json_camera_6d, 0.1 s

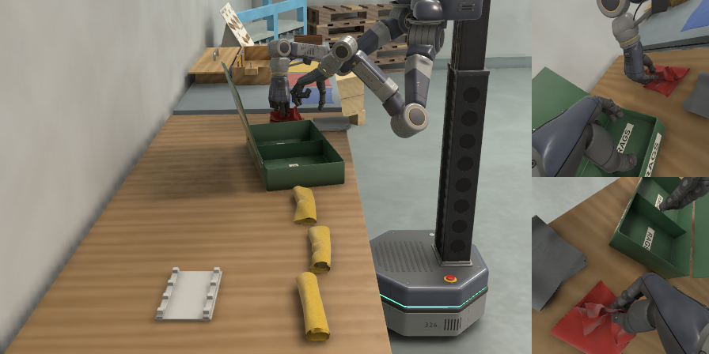R 69 -234 2245, 4 71 70, -1 70 -71, 0, tips 14 37 125, 25 47 125, 7 48 126, -10 43 56, -22 42 51. L 145 -242 2024, -4 90 43, 86 24 -44, 64, tips 15 -7 125, 24 -86 125, 6 -86 125, -10 -40 66, -22 -39 59. Base. Camera 1542, -4 -92 -38
{"right": {"position": [0.069, -0.234, 2.245], "rotation": [0.999, -0.022, -0.036, -0.010, 0.702, -0.712], "gripper": 0.000, "thumb": [0.014, 0.037, 0.125], "index": [0.025, 0.047, 0.125], "middle": [0.007, 0.048, 0.126], "ring": [-0.010, 0.043, 0.056], "little": [-0.022, 0.042, 0.051]}, "left": {"position": [0.145, -0.242, 2.024], "rotation": [0.506, -0.350, 0.788, 0.862, 0.244, -0.444], "gripper": 0.064, "thumb": [0.015, -0.007, 0.125], "index": [0.024, -0.086, 0.125], "middle": [0.006, -0.086, 0.125], "ring": [-0.010, -0.040, 0.066], "little": [-0.022, -0.039, 0.059]}, "base": [0.000, 0.000, 0.000]}

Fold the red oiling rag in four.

{"right": {"position": [0.070, -0.227, 2.242], "rotation": [0.999, -0.025, -0.037, -0.008, 0.721, -0.693], "gripper": 0.000, "thumb": [0.019, 0.075, 0.106], "index": [0.018, 0.032, 0.117], "middle": [0.004, 0.031, 0.115], "ring": [-0.010, 0.043, 0.056], "little": [-0.022, 0.042, 0.051]}, "left": {"position": [0.147, -0.242, 2.021], "rotation": [0.514, -0.348, 0.784, 0.857, 0.247, -0.452], "gripper": 0.064, "thumb": [0.015, -0.007, 0.125], "index": [0.024, -0.086, 0.125], "middle": [0.006, -0.087, 0.125], "ring": [-0.010, -0.040, 0.066], "little": [-0.022, -0.039, 0.059]}, "base": [0.000, 0.000, 0.000]}
